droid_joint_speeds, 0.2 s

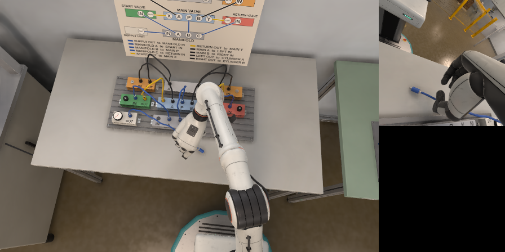R joints -17 34 80 -118 -111 69, 541 242 79, 7 9 -99, -92 39 -2, 7, tips 24 46 155, 25 88 156, 9 61 105, -14 57 94, -30 55 84. Torso joints 469. Base. Camera 232 213 1230, 32 4 -95, 10 -99 0

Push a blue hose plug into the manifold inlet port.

[0.03, 0.22, -0.21, -0.01, -0.35, 0.14, 0.95, 0.000, 0.000, 0.000, 0.000, 0.000, 0.000, 0.000, 0.000, 0.000, 0.000, 0.000, 0.000, 0.000, 0.000, 0.000, 0.000, 0.000, 0.000, 0.00]
